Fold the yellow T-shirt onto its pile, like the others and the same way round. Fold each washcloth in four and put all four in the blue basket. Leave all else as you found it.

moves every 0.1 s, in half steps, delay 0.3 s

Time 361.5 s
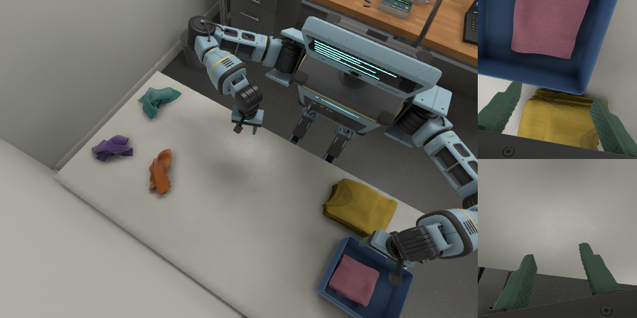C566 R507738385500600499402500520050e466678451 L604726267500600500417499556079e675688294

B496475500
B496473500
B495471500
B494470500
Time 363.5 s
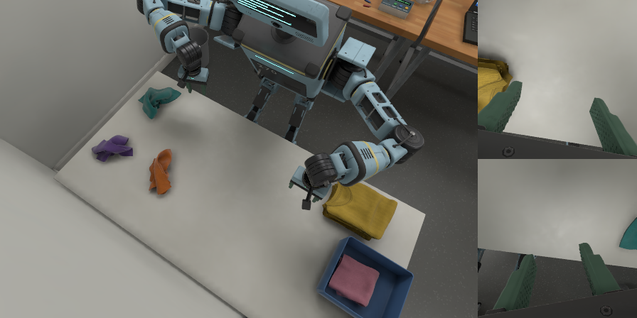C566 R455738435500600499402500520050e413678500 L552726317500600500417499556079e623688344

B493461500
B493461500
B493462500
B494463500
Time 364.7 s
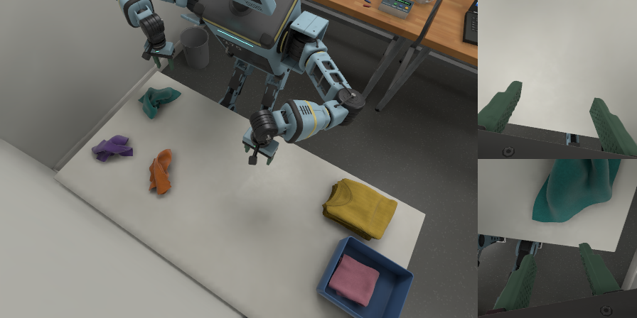C566 R418738469500600499402500520050e377678534 L516725352500600500417500556079e586688378

B495475500
B496477500
B496478501
B497480501
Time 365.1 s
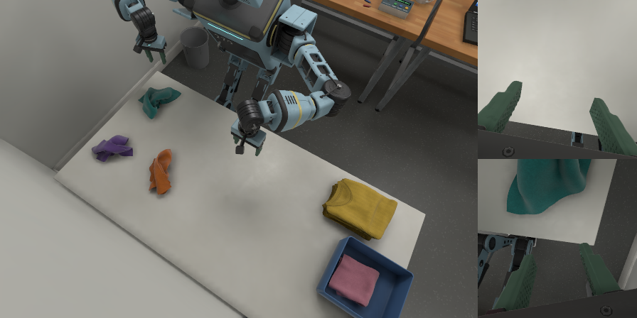C566 R409738478500600499402500520050e367678543 L506725361500600500417499556079e577688387

B497482500
B497485499
B497487500
B498488500
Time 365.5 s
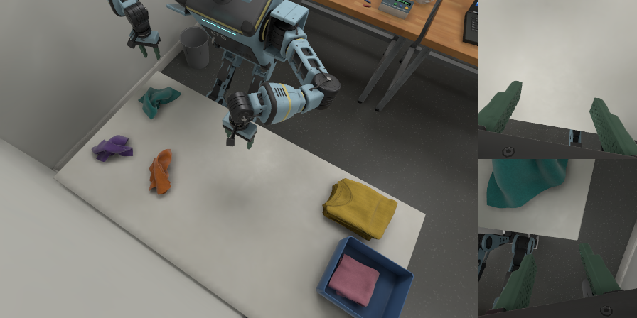C566 R402738485500600499402500520050e360678550 L499725368500600500417499556079e570688394

B499490500
B499493500
B499495500
hold
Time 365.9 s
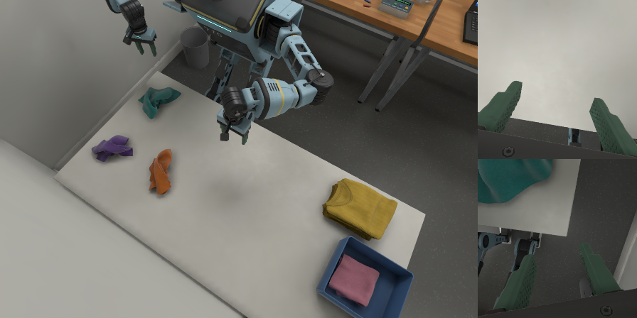C566 R398738489500600499402500520050e356678554 L495725372500600500417499556079e565688398

hold
hold
R496500493500502500500 L488500519500506500500
R490500488500504500500 L473500541500514500496
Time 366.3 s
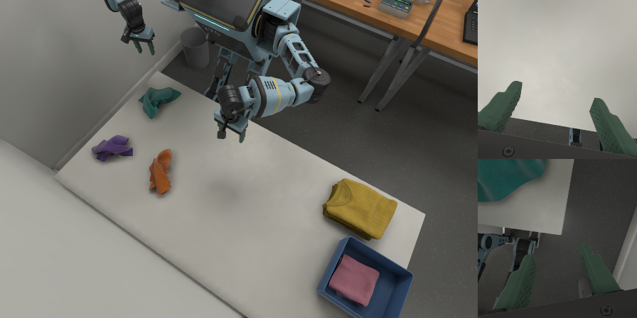C566 R396738491500600499402500520050e354678556 L493725373500600500417499556079e564688400

R487500482500504500500 L465502552500518500500
R487502479500504500500 L464504556500520500494
R485502478500506500500 L461504562500522500500
R484500477500506500500 L457504567500524500500
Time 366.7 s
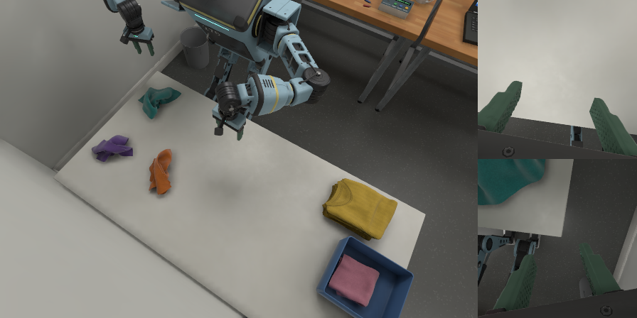C566 R395738489500600499402500521050e354678555 L490725378499600500420499560079e562688399

R483500474500506500500 L453506568500528500495e463492493
R485502472500506500497 L450510571501530501493e459490494
R486504471500508500500 L447512574501530501500
R485504469500508500500 L448514577501530499497
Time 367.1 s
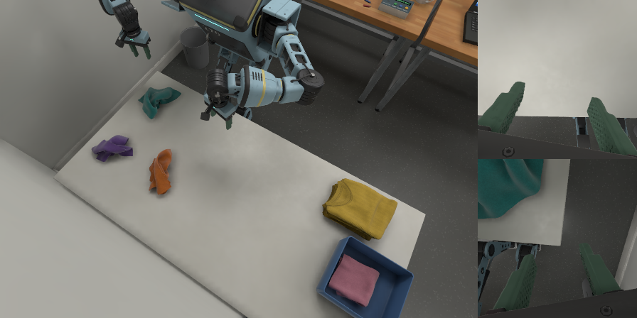C566 R392738484500600500403500525050e354678552 L482726391500600500431500572073e557688398

R485504469500508500500 L446516576500532500500
R486504468499508501500e503492476 L446518576500534500496
R487506466499508501500e503490476 L445522574501534501500
R489506468500508500500 L443524573501534501497
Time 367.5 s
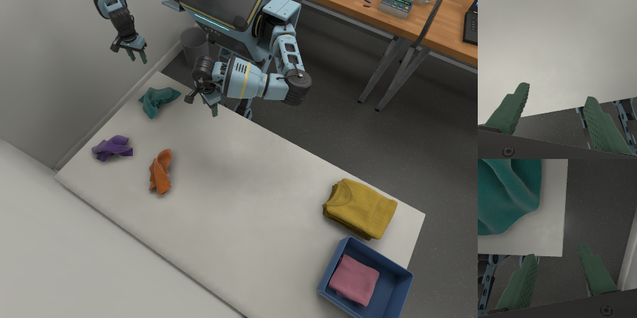C566 R388739478500600500405500531047e354677547 L470729407500600500449500586063e546687397

R489506468500508500500 L443526570500534500500
R489508468500508500500 L446526567500534500496e425508513
R490508469500510500500 L447528566501534501500e431506515
R493508469500510500497 L448528561501534501497
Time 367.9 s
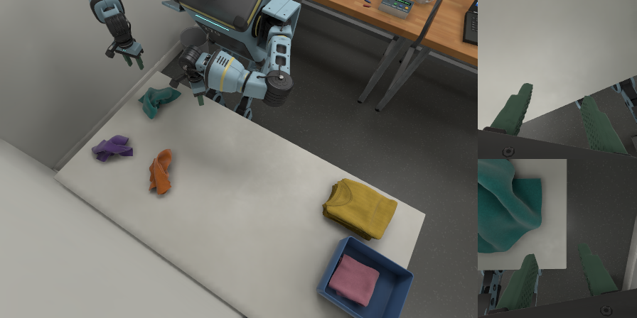C566 R386740471500600500407500536047e355676541 L458734424500600500474500596056e530689397

R493510469500508500500 L450530557500532500500
R493512472500508500500 L451530553500532500500
R495518473499508501500 L454536547500532500500
R499526472499508501500 L458540543500530503500
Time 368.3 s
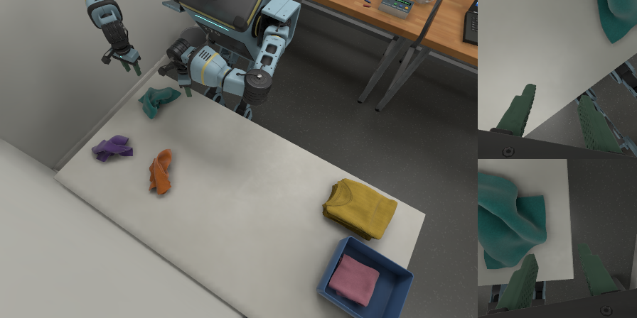C566 R384742464500600500410500543044e355676535 L446740438500600500500500600049e513691401

R503536473500508500500 L462544538500528503500
R505540474500508500497 L466550534500526500500
R503542476500508500500e506512470 L469550531500524500500
R503540479500508500500e506510473 L473546526501522501500
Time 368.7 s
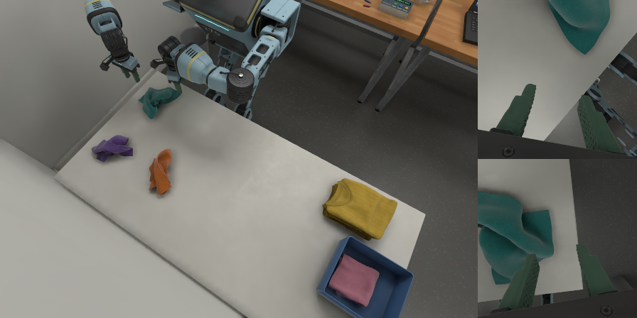C566 R383746457500600500412500548044e356678529 L436747449500600500523500597049e500695406

R506538481499506501500e505512477 L477542522501520501500
R504532484499506501500 L479536519499518501500
R503518491 L488520510499510501500
R500504497 L496506502
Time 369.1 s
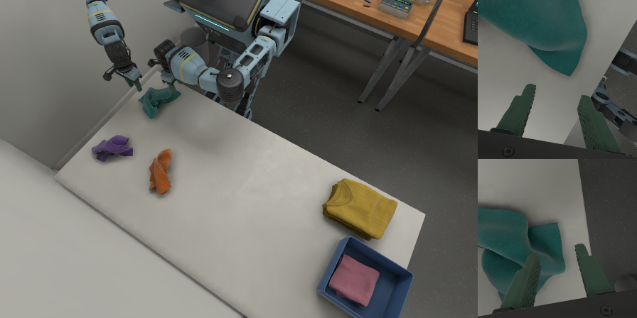C566 R384755452500600501416500554041e357681522 L429758456500600500541500591049e492701411

L500500500
hold
R499502501
R494508503497500497500 L497504500499500501500
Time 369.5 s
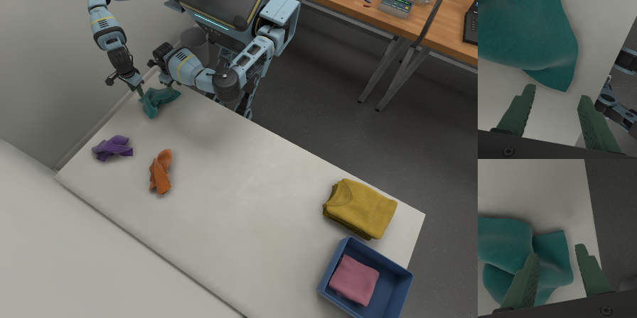C566 R384759450500600500417500556041e358683519 L426763458500600500549500587049e489704414

R492518506497500494503 L496508499496500502500
R489524509497500494500 L493510499496500502500
R489528509497500494500 L493512499494500503500
R493532504496500493500 L496518499494500503500
R499534501 L497520500
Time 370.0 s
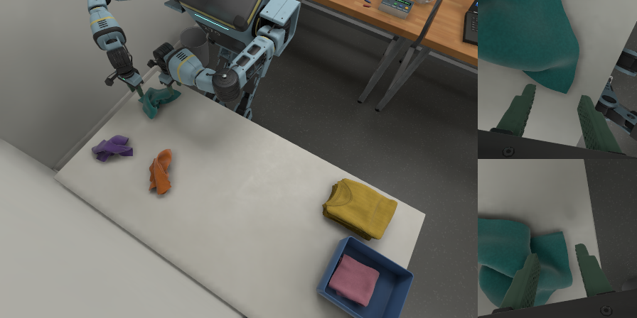C566 R383761451502600499417502556044e357684521 L426764458499600498548502587049e489704414

R501532499499500499500 L500522500499500501500
R504528498 L500522500e499504501
R507518496 L500520500
R511510494 L500514500
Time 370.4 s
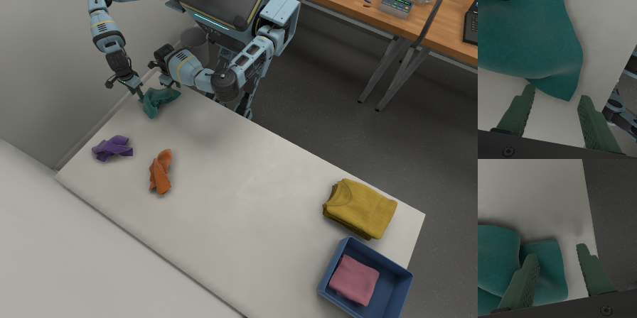C566 R382768452506600496417507556044e356689524 L425767458498600495548505587049e488705415

R514504491 L500510500
R512502490
L500502500
R501500499
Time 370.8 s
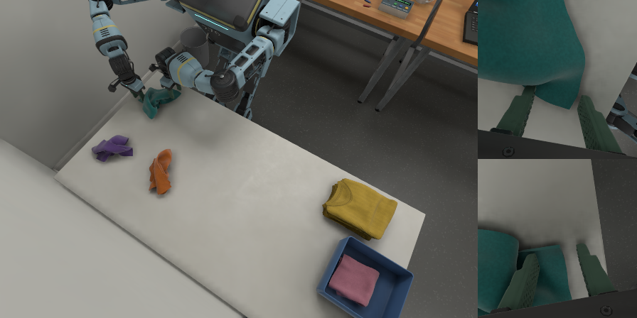C566 R383773451506600496417507556044e356691522 L425772458497600495548506587049e488707415

hold
hold
R500502500 L500502500
R501504499 L500504500
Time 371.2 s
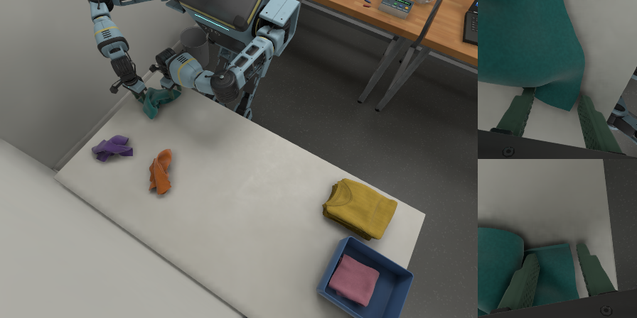C566 R385773449506600496417507556044e357691520 L425772458497600495548506587049e488707415

R501506499 L500506500
R500506500 L500506500
R501506501 L500506500
R501506501 L500506500
R500508500500500500495 L500506497500500500494
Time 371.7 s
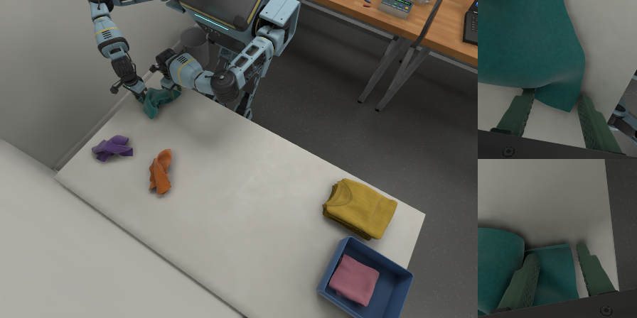C566 R385773449506600496417507556044e357692520 L425773458497600495548506587049e488708415

R501508499 L498508496
R501508499500500500494 L497508494500500500490
R504508498 L497504494
R504506498501500499494 L497504494500500500497
